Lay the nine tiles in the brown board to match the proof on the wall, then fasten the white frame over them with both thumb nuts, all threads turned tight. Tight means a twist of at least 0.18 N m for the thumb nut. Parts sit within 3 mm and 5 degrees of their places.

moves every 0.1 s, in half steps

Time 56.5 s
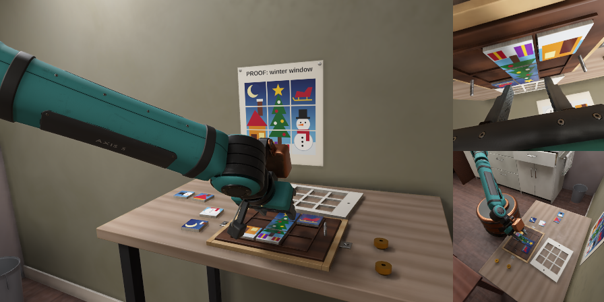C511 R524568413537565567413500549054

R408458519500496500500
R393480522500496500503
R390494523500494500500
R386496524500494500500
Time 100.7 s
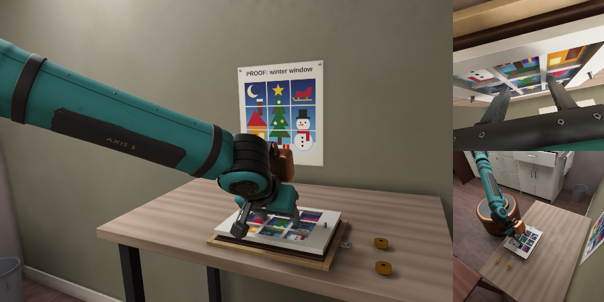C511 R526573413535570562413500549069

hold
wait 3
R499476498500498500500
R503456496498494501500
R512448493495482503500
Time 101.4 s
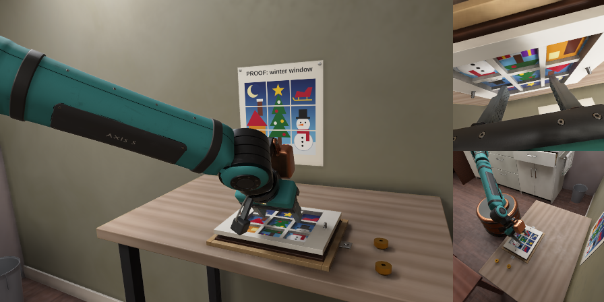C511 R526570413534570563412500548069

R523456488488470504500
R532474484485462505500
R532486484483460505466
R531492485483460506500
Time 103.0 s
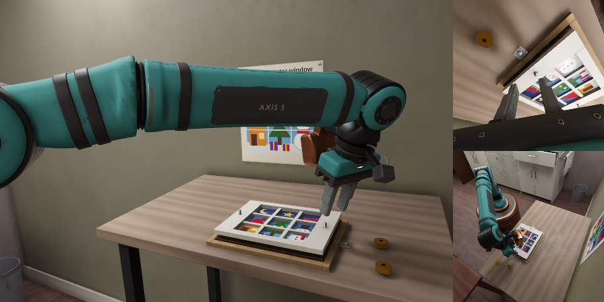C511 R551565400484594529413500451035

R534498480485460489500
R535500480486462488500
R533498480485462486500
R533496481486460485500
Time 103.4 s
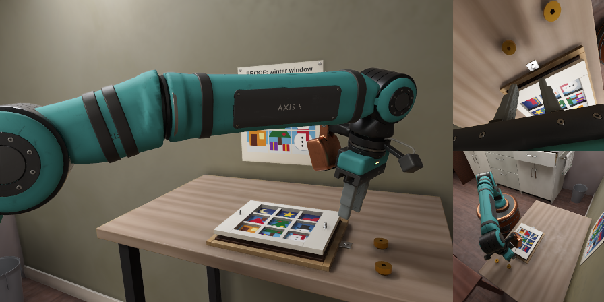C511 R558565396485598515429500430035

R535498481489460486500
R535500480488460487500
R533502480489462486500
R529504483490466485500
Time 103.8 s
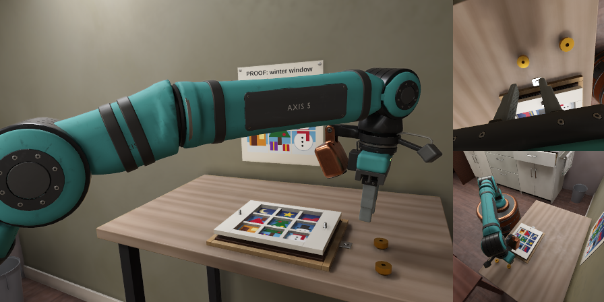C511 R565566393492600505450500413035

R526508485494470485500
R521518489496476488500
R516526491497482493500
R509526494498490494500
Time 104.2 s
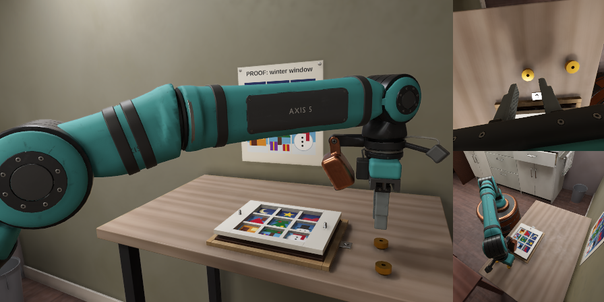C511 R569569391499600501465500406035

R501518497
R497508499
R497500499500500500500
hold
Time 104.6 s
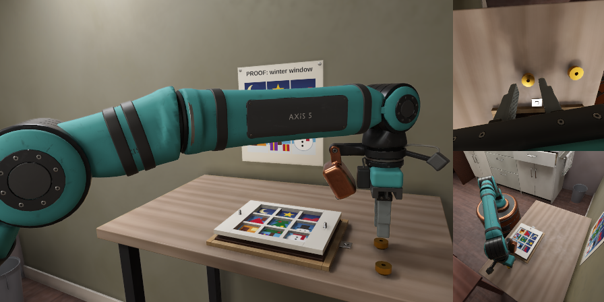C511 R570572390500600500467500406035

hold
hold
R497508499
R497520499
R497526499
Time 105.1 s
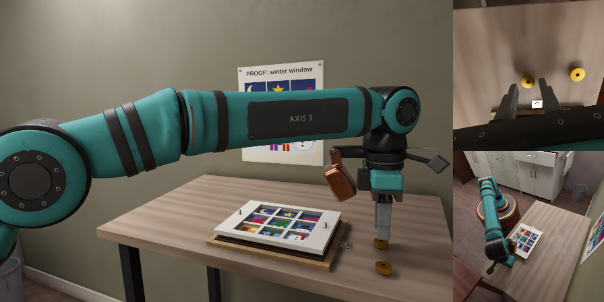C511 R570574390500600500467500406035

R496522499
R497516499
R498512501
R497508499
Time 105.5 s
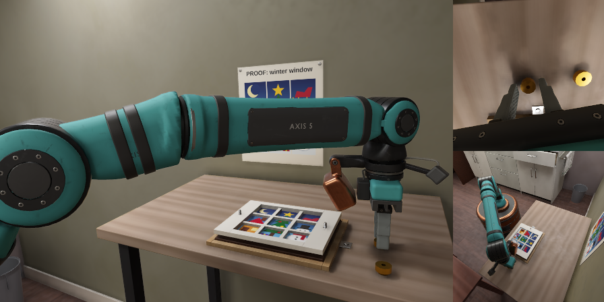C511 R570579390500600500467500406035

R497504499
hold
hold
R497496499500500500481
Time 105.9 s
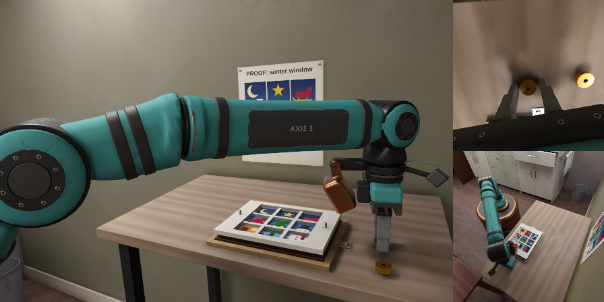C511 R570580390500600500467500406035

hold
hold
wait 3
R496478501500500500490
R494458502500498500500
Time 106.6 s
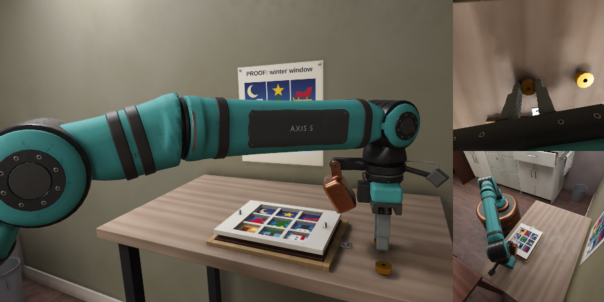C511 R570579391500600500467500406023

R479438505500488500500
R462432511502476499500
R445442518500468500500
R440462522500464500500
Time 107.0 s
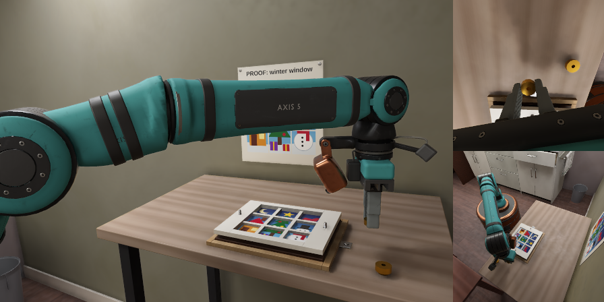C511 R564568393500600500480500402023

R437478523500464500500
R440484521500464500500
R443486517500466500500
R450488517500470500500
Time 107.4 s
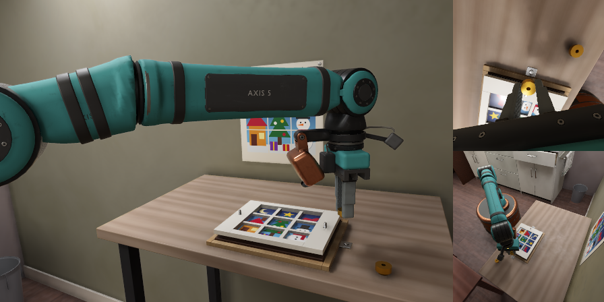C511 R553565397500600500503500400023

R457490515500476500500
R467490509500482500500
R477492505500486500500
R485492504
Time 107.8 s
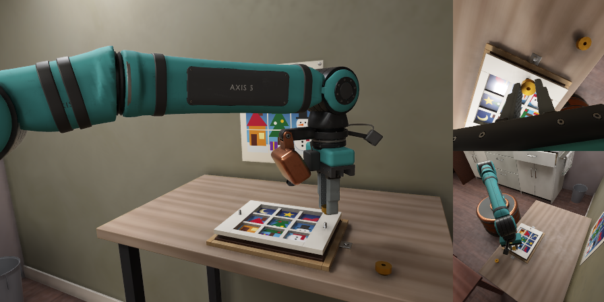C511 R547564399500600500517500401023

R491496503500496500500
hold
hold
hold
R498498500
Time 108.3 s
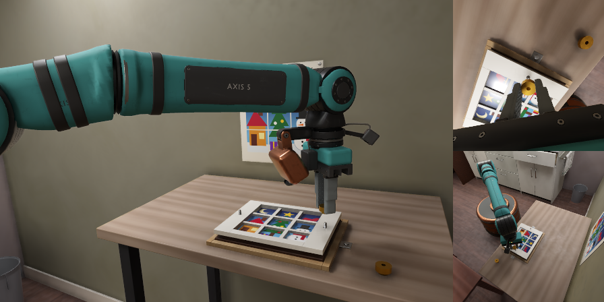C511 R546564399500600500519500402023

R496504499
R496508499
R496510499
R498508500
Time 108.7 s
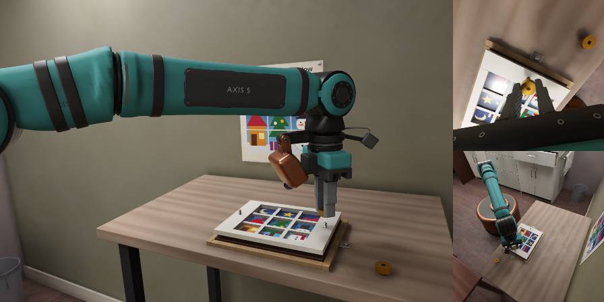C511 R546566399500600500519500402023

R498508500
R498510500
R498510498
R498510498
